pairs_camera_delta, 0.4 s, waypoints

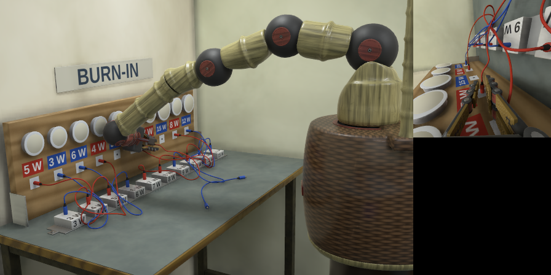R -209 25 1826, 33 14 93, -15 98 -9, 17. Base. Camera 1309, -3 -98 -22

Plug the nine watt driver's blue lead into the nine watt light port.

position x=+0 y=+0 z=-2 rotation rx=+0.7 ry=-3.6 rz=+0.0 grip=+1 | base forward=+0 left=+0 turn_left=+0.0
